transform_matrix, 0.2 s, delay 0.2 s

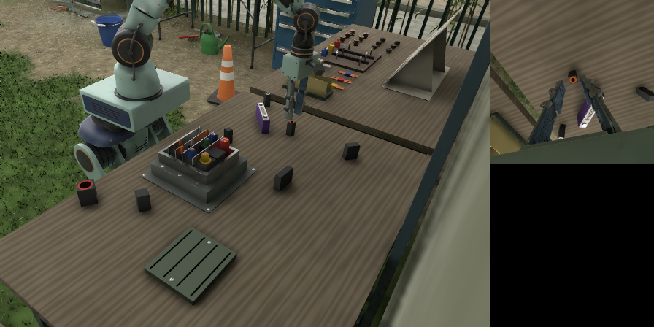R 466 215 91, 0 0 -100, -23 -97 0, 36. Base. Camera 852 -767 660, -39 70 -60, 85 52 5
matrix: 0.973 -0.230 0.000 0.466 -0.230 -0.973 0.004 0.215 -0.001 -0.004 -1.000 0.091; gripper: 0.036
base: 0.000 0.000 0.000

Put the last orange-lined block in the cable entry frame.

matrix: 0.973 -0.230 0.001 0.466 -0.230 -0.973 0.004 0.212 0.000 -0.004 -1.000 0.077
